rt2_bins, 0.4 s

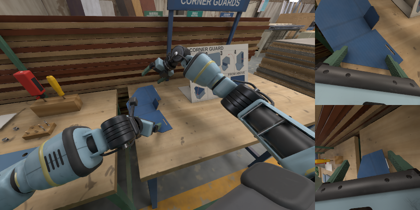R 778 -245 113, 56 49 -67, 1 -81 -58, 106. L 548 -128 18, 55 -55 -62, -71 -71 0, 104. Base. Head -24 39. Camera 234 -35 375, 71 -32 -62, -41 -91 0

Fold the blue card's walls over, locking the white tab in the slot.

0 146 143 101 128 128 128 8 128 128 126 128 128 128 14 128 128 128 128 128
